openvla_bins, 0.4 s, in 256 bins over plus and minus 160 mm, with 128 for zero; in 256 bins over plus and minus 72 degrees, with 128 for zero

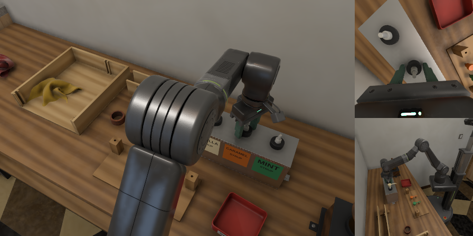R 204 34 825, 1 65 76, -84 42 -35, 48. Camera 805, -1 -65 -76

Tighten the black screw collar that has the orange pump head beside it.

128 128 128 127 76 67 112
